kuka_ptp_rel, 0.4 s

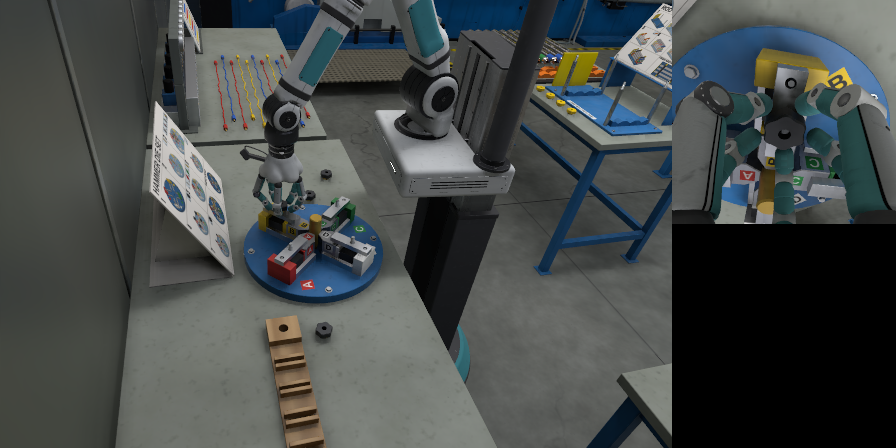R joints -17 19 129 0 31 -168, 442 121 108, 0 0 -100, -100 -9 0, 42, tips 0 -29 146, 27 -9 146, 17 24 147, -17 23 146, -28 -9 147. Torso joints 748. Base. Camera 520 1104 835, -18 -76 -62, -98 16 8

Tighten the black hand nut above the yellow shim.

PTP_REL {A1 0.02, A2 0.03, A3 -0.08, A4 -0.11, A5 0.15, A6 -0.23}
GRIP(34.4)
SET_thumb({thumb_x 0.0, thumb_y 4.1, thumb_z 0.0})
SET_index({index_x -4.4, index_y 1.3, index_z -0.1})
SET_middle({middle_x -3.0, middle_y -4.1, middle_z 0.0})
SET_ring({ring_x 1.5, ring_y -2.8, ring_z 0.3})
SET_little({little_x 4.7, little_y 0.8, little_z 0.3})
